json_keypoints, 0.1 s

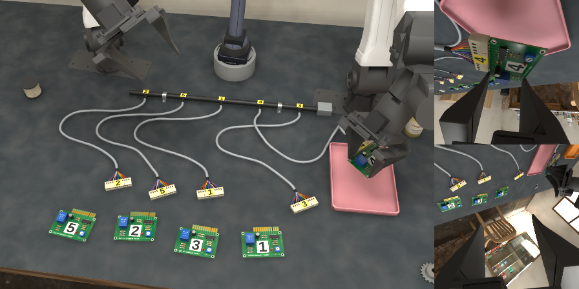R 280 -78 246, 28 66 -70, -53 71 46, 75. L 286 305 84, 41 -37 -83, 65 76 -1, 50. Camera 842 171 789, -60 -15 -79, -24 97 -1
{"right": {"points": [246.4, -157.5, 329.3, 305.4, -112.0, 223.9, 255.2, -44.4, 267.8]}, "left": {"points": [236.5, 348.6, 184.2, 308.8, 331.0, 83.7, 263.3, 278.1, 84.5]}}

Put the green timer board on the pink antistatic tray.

{"right": {"points": [246.6, -157.7, 329.4, 305.7, -112.2, 224.0, 255.4, -44.6, 267.8]}, "left": {"points": [238.0, 347.8, 155.0, 306.2, 331.2, 52.3, 263.7, 281.9, 52.7]}}
